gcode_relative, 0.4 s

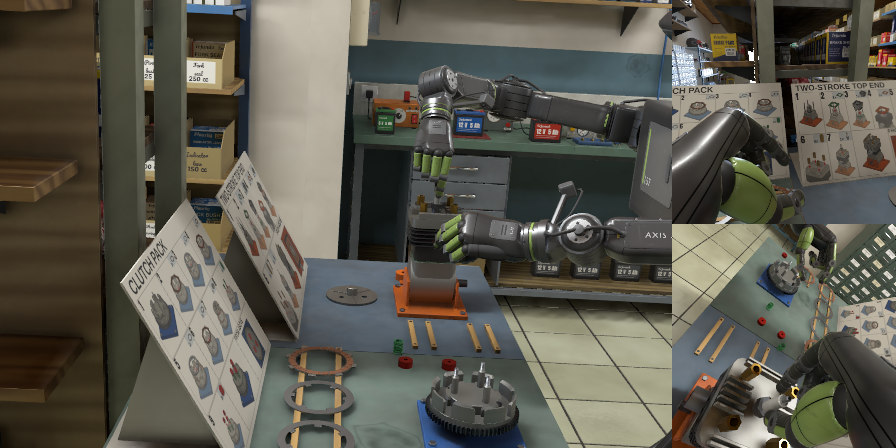R 529 -5 246, 1 0 -100, 6 100 0, 9, tips 15 29 125, 16 64 126, 7 44 74, -10 40 66, -21 40 59. L 540 305 216, 46 -63 -63, -86 -15 -48, 15, tips 15 -26 124, 15 -68 125, 6 -43 74, -10 -40 66, -21 -39 60. Base. Camera 733 1591 611, 0 -96 -27, -100 -1 5

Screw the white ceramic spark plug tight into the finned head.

T1 G91 G1 X0.2 Y0.3 Z-0.6 A-0.2 B-0.1 C4.4 S9.4
T2 G91 G1 X-0.4 Y-0.2 Z0.4 A0.0 B0.0 C0.0 S15.4
